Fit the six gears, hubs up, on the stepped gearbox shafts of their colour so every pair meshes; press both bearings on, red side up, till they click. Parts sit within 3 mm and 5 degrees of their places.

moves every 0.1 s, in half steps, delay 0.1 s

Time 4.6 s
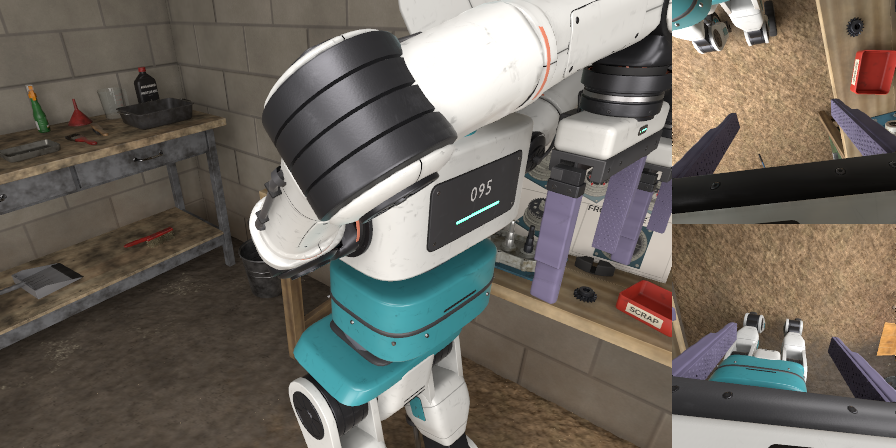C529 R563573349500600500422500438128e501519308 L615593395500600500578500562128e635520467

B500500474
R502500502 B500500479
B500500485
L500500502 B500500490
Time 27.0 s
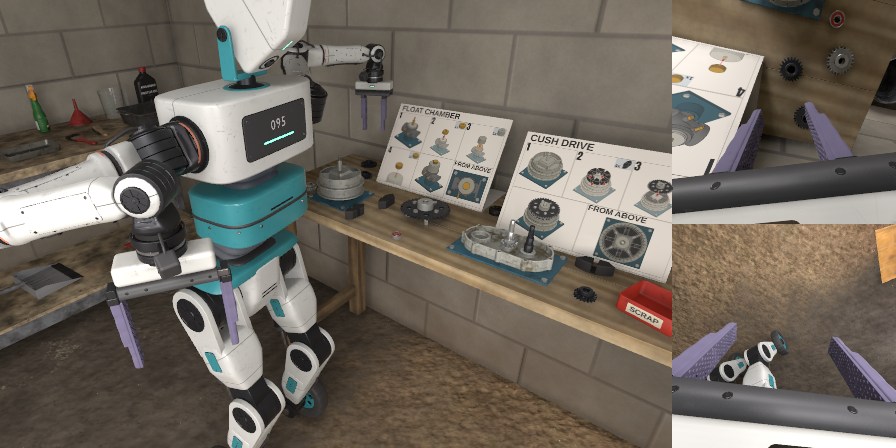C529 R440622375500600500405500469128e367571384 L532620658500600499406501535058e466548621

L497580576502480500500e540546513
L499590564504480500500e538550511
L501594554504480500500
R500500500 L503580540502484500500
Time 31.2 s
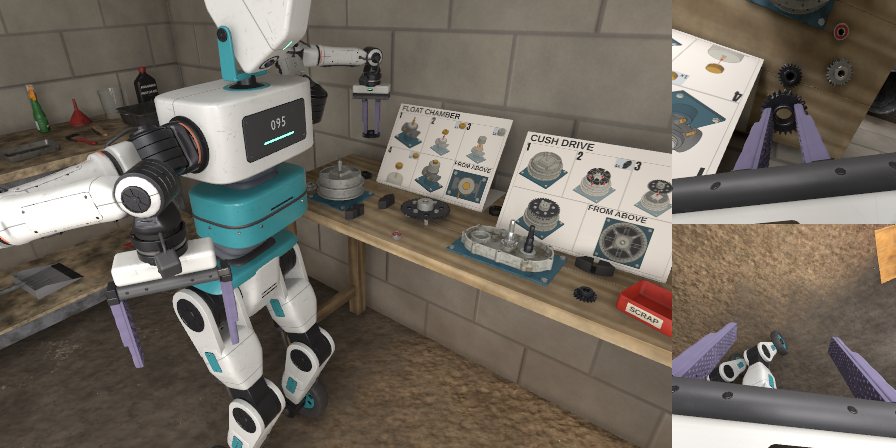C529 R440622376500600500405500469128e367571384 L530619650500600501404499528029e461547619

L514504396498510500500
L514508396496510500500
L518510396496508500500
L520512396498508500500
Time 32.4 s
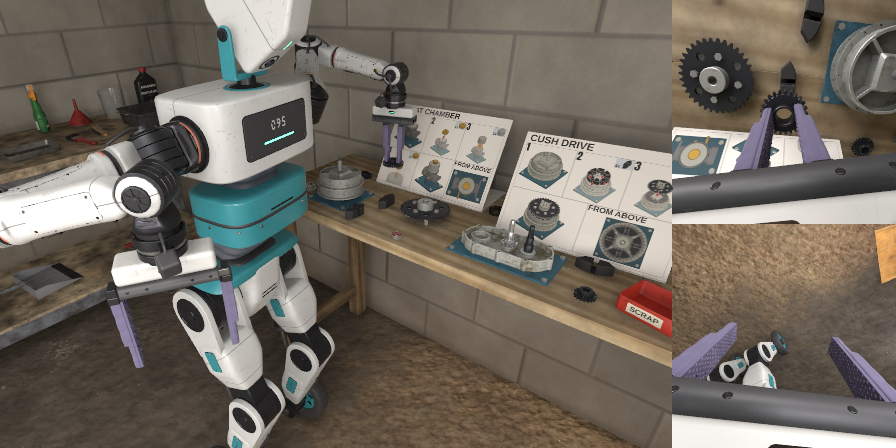C529 R440622376500600500405500469128e367571384 L543625583500600501412500548029e480544621

L531508421498508500500
L523506442
L511502468500502498500
L504498490500502498500
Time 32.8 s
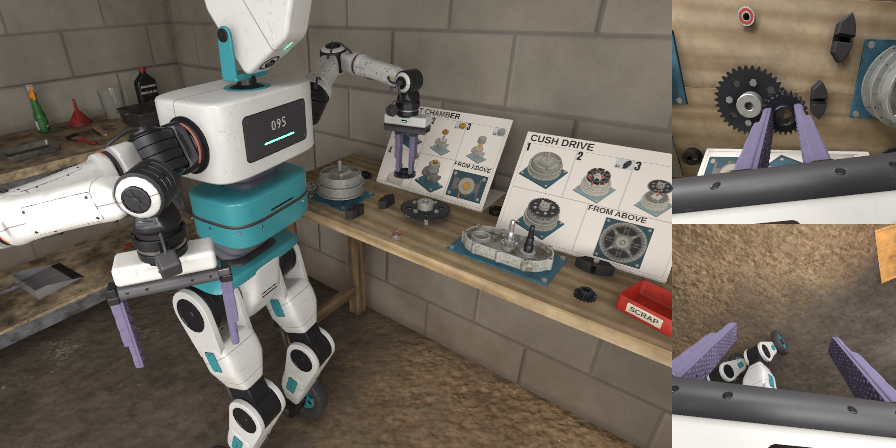C529 R440622376500600500405500469128e367571384 L550627565499600500415499553029e499550620

hold
hold
B501500499
B507500491
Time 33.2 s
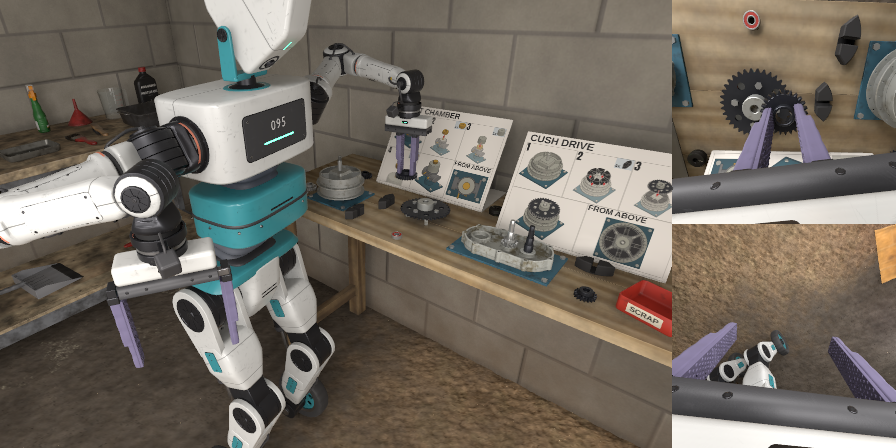C529 R440622376500600500405500469128e367571384 L550627564500600500416500554029e500551620

B519500477
R500502498 B532499461
L504500496 B544498448
B552497439
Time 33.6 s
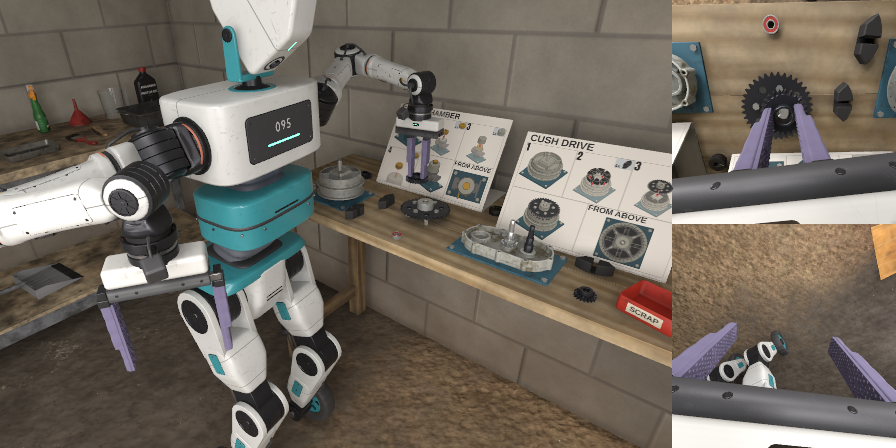C529 R437622372500600500403500475128e365571385 L560627553501600500419501559029e514551611

B556497433
R498500500 L500498498 B556496432
R498500500 L500498498 B554496435
B548497442
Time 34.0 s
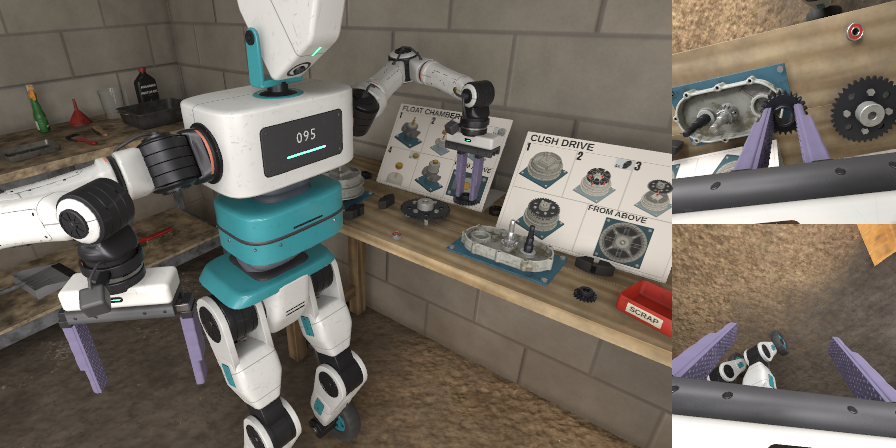C529 R430622359500600500400500495128e362572386 L586627512500600500432500574029e553551578

B538498453
L498498504 B526499467
B513500483
R500498502 L496498506 B503500498
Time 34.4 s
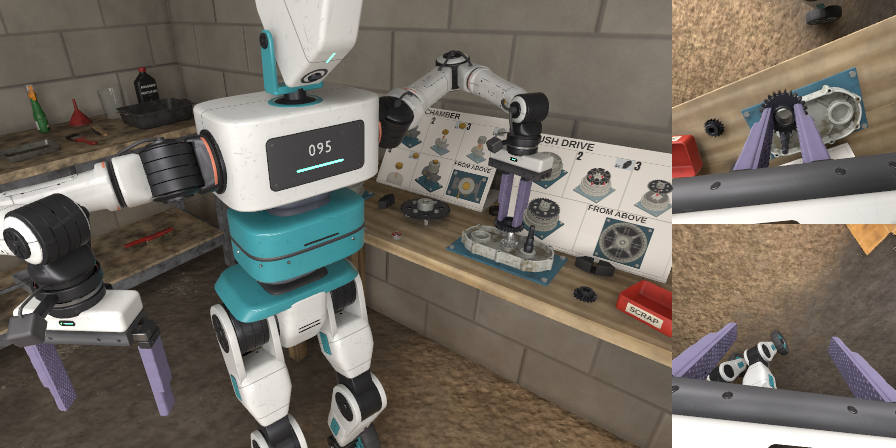C529 R423622350500600500400500510128e359572388 L600627478500600501444499583029e577551549

B500500509
L500498502 B501500518
B504500525
R502502498 B505500532
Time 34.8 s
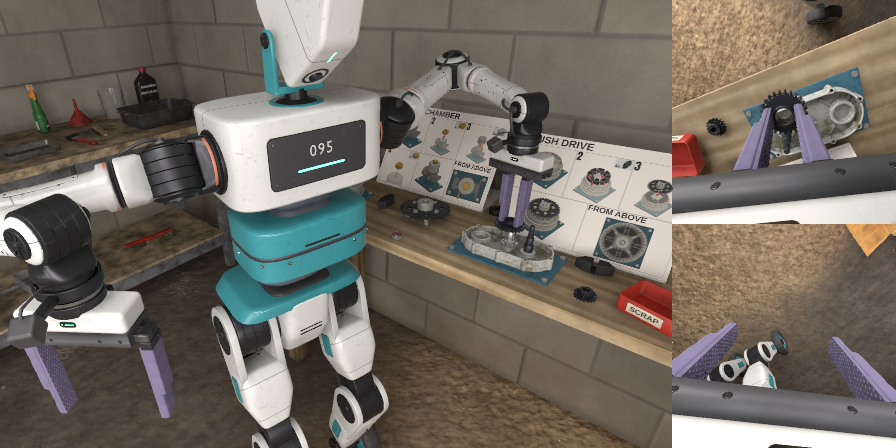C529 R425622349500600500400500508128e361571384 L600627481500600500443500582029e575551551

L500498502 B506501539
R502500500 B507501547
B508500554
B509500560
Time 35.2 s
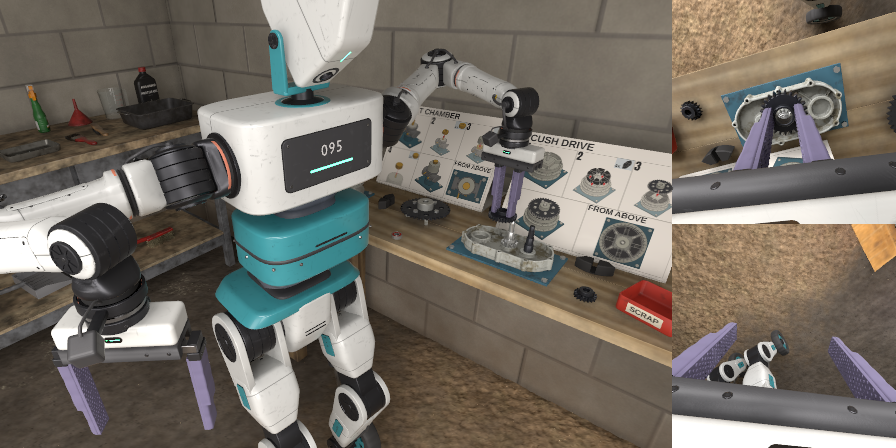C529 R445622341500600500400500494128e379571365 L599627497500600500432500573029e562550564

B509500564
B510501569
B510501574
B511501577
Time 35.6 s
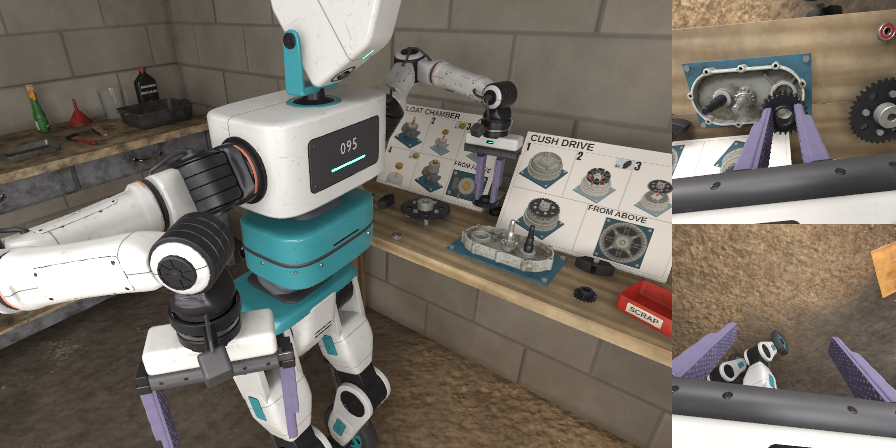C529 R469622336500600500403500477128e397571349 L594627515500600500420500560029e548550574

L498498502 B511501579
R500500500 B511501581
B511501582
B511501581
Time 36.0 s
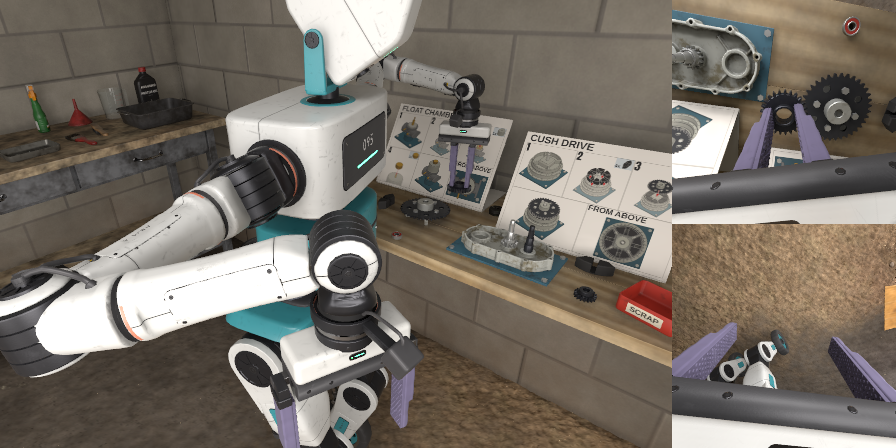C529 R505622335500600500411500454128e431571331 L582627540500600500408500539029e523550586

B511500580
B511500579
B511501577
B510501573
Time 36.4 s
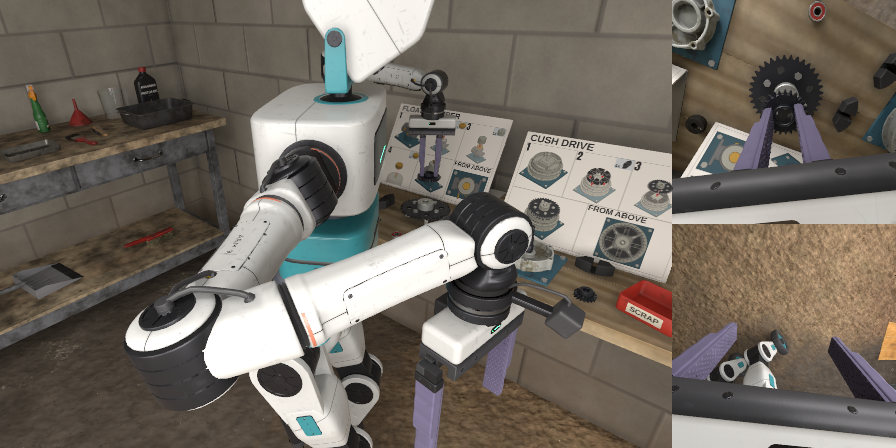C529 R539622344500600500425500433128e469571322 L564627561500600500401500515029e495550591

B510501569
L500498498 B509500564
B508500558
B507500552
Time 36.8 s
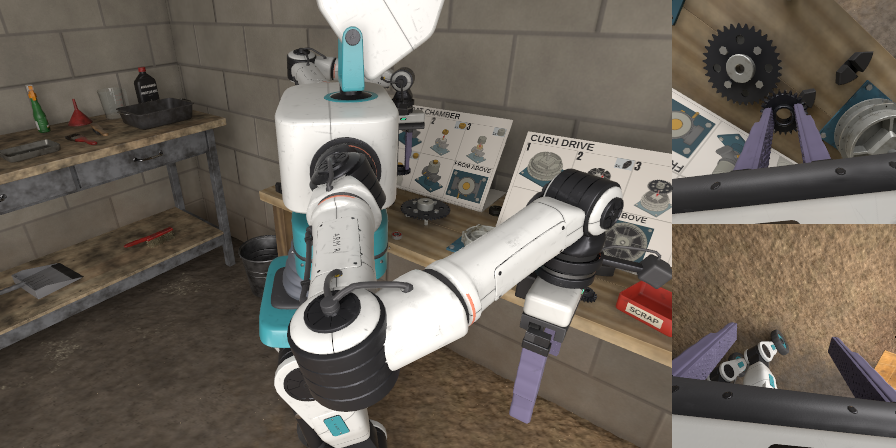C529 R567622358500600500441500419128e503571322 L545627576500600500400500494029e471550590

B506501546
B506501539
L502498500 B505500532
R500500498 B503500524
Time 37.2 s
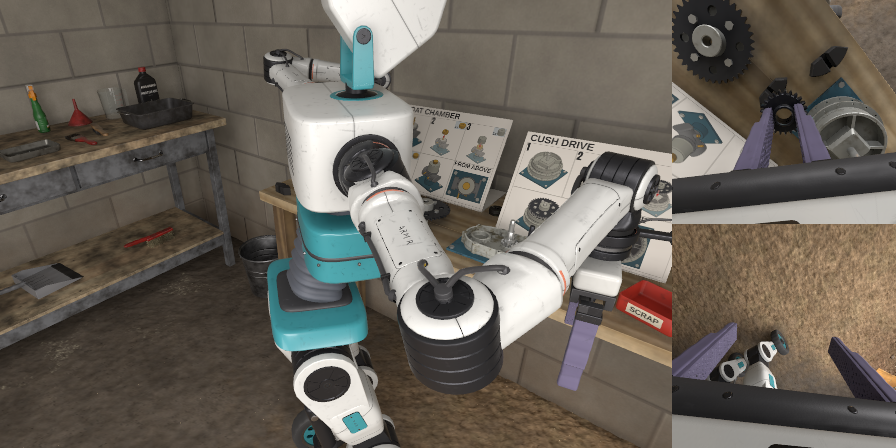C529 R583622371500600500454500411128e526571326 L530627583500600500402500480029e456550587

R498500496500500500500 B502500515
L500500500 B501500507
hold
hold
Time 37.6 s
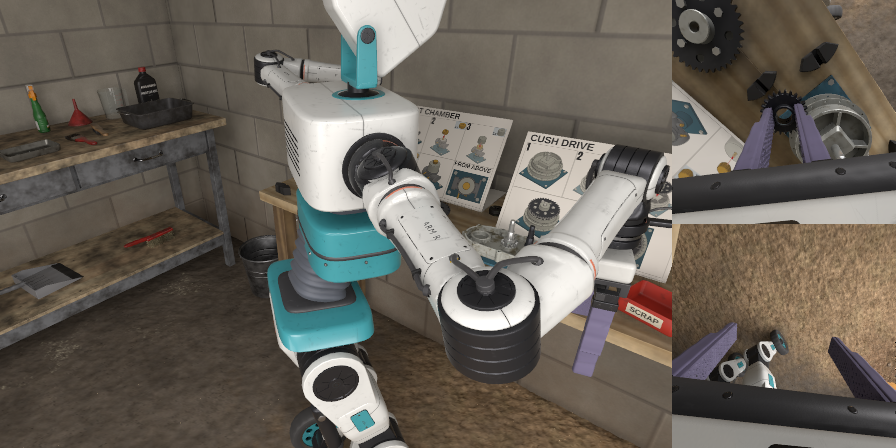C529 R589622375500600500458500409128e533571328 L525627585500600500403500474029e451551586

hold
hold
L516498486500488500500
L531498469500476500500
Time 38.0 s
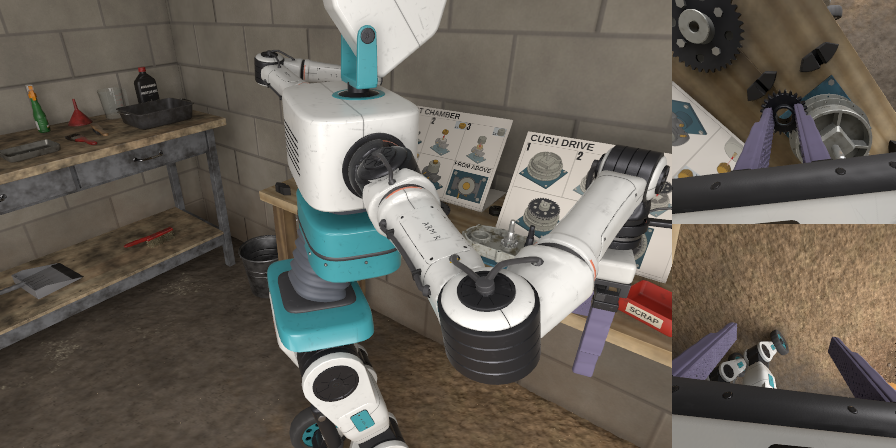C529 R589622375500600500458500409128e533571328 L525627585500600500403500474029e451551586

L541500459500468500500
L545500455500464500500
L545498451500464498500
L547498451498464498500
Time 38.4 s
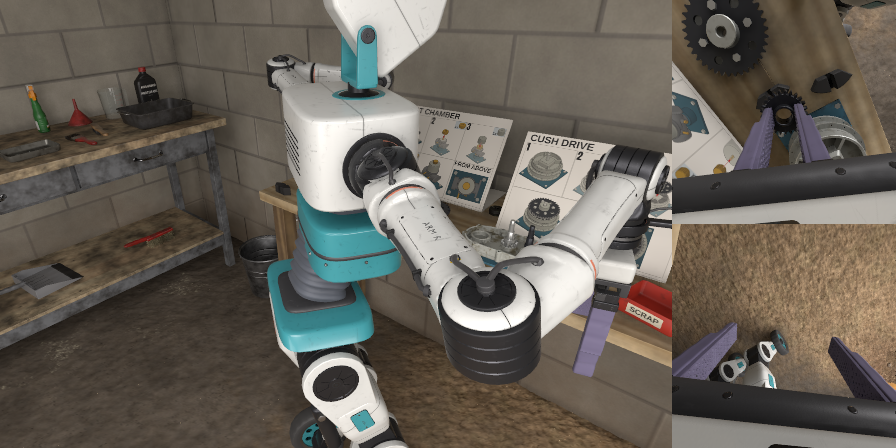C529 R589622375500600500458500409128e533571328 L535627575500600501413500450029e463558593

L547498453498464500500
L547498455500462500500
L547500453500462498500
L547498453500462498500
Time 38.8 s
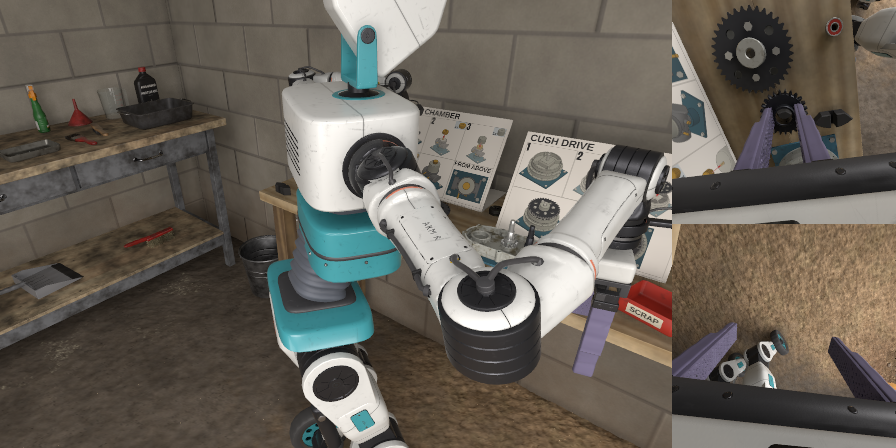C529 R589622375500600500458500409128e533571328 L544627566500600500428500431029e476567597

L547498453500462500500
L547500453500464500500
L547500453498464500500
L545498453498462498500e578526485
